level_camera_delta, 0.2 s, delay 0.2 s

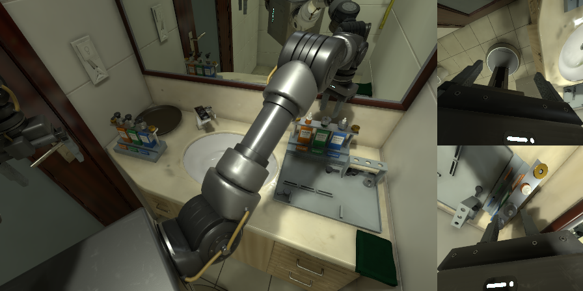R 365 482 626, 0 100 0, -46 0 89, 44. L -425 347 305, 0 100 0, 84 0 55, 110. Base. Camera 690, -6 71 70, 100 9 0

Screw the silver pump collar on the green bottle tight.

R503537502501500499500 L500500500
